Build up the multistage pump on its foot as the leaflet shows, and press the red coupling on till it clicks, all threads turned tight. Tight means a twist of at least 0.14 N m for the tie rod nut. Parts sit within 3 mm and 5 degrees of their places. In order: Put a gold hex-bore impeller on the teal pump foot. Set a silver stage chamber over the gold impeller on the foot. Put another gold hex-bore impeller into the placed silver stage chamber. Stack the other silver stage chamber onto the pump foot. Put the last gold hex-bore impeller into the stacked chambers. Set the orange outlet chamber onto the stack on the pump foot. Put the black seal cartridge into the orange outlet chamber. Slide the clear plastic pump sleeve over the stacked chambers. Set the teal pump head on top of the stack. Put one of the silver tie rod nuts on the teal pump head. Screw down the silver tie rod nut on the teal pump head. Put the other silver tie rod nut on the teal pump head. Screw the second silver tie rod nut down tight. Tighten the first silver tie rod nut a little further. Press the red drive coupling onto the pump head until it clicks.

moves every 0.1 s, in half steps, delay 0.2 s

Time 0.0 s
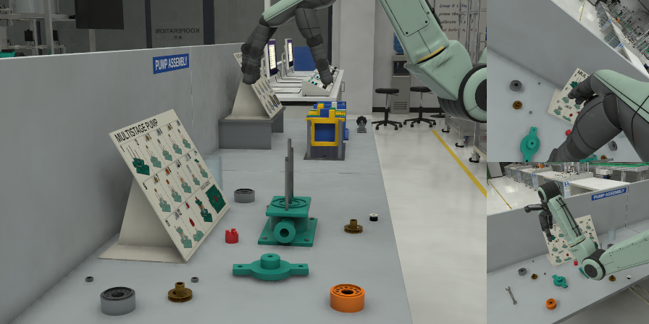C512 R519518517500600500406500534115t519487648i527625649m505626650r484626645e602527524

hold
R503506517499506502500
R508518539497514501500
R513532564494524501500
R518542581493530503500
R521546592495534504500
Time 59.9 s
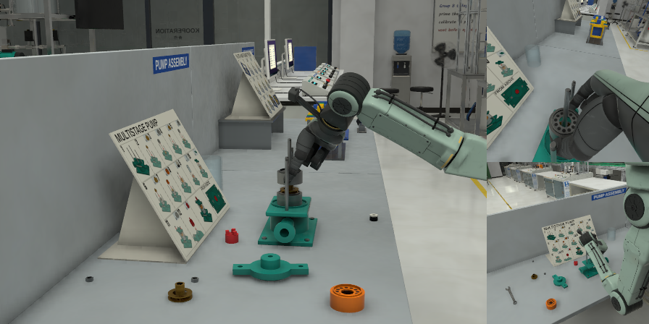C512 R527578593451587511522500597034t519520649i519592650m508554575r487552568e629562536

R501520498
R503518499
R500510500
hold
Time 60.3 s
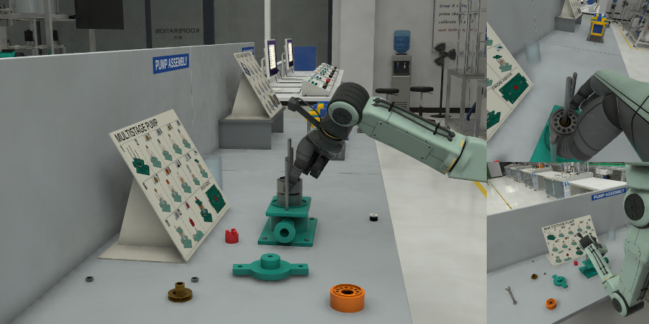C512 R527583593451587511522500597034t519520649i519592650m508554575r487552568e631562535

R501500498
hold
R500500500t500508499i501490499
Rt500503500i500497500
Rt500499500i500501500
hold
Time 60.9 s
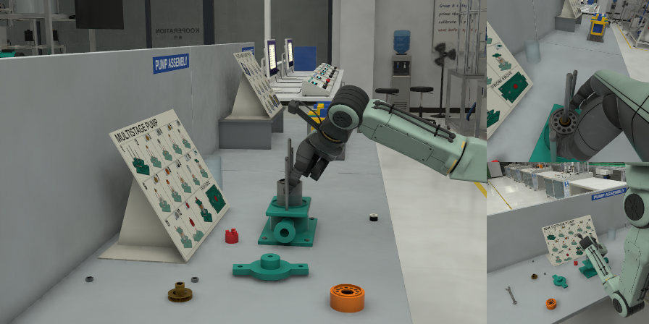C512 R527584593451587511522500597034t519520649i519592650m508554575r487552568e631562535

Rt500499500i500501500
Rt500499500i500501500
Rt500497500i500502500
Ri500502500
Rt501497500
Rt501497500
hold
Rt501497500
hold
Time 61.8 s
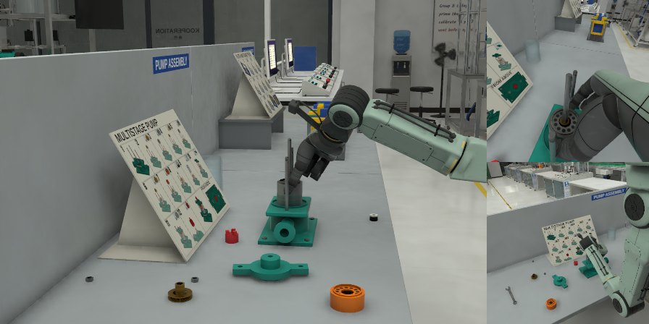C512 R527584593451587511522500598039t518517649i519596650m508554575r487552568e631562535

Rt501497500
hold
R502498497
R518482495
R533466493t501501500i500498500m500498514r500496512
R544454491500498500500t500507500i500494500
R551448488499496497500t500510500i500491500m500500511
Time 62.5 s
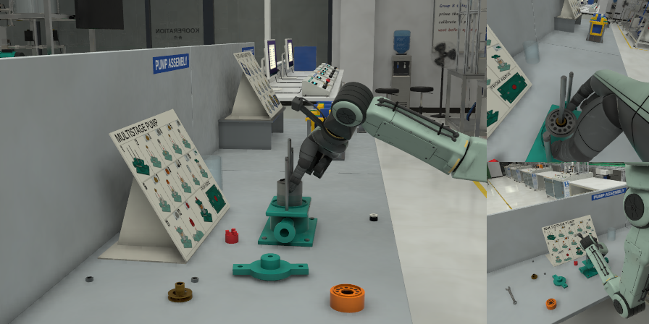C512 R529581592451586511522500598041t519514649i519596650m508554576r487552568e632562535

R558438485499492494500t500512500i501490500
R559432479500486493500t500511500
R531436456499478490500t500509500i500494500
R496450433498472484500t500503500i500495500
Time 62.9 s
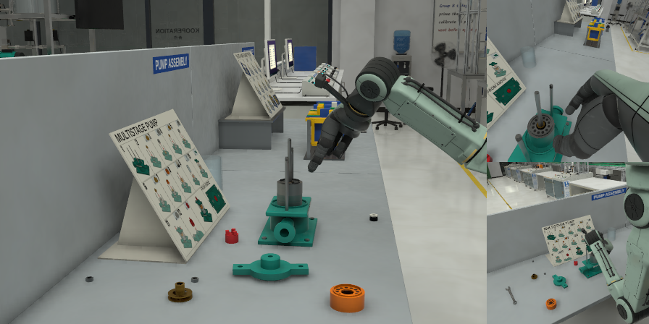C512 R543566588453588508515500599022t519528649i520585650m508552589r487548579e640563533

R462472423498470484500t501499500i500499500
R437490421500472486500t501504499i501495499m500500499r500500499
R426502423500474486500t500501500i500499500m499500500r500500501
R423504424500474488500t500502500i500497500r500500501
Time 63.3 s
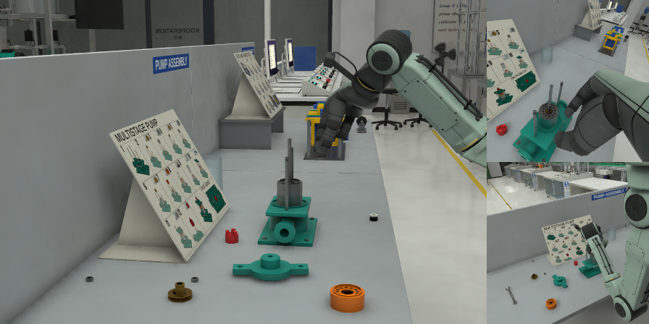C512 R537560572462592499495499600016t520531649i520581650m508553589r487548579e631562534

R423506424499476490500t500505499i500494499m500500498r500500498
R425508425499476490500t499500500i499500500m500500501r500501500
R424510426502476489500t500499500i500502500m500500501r500500501
R422510425502476489500r500500501
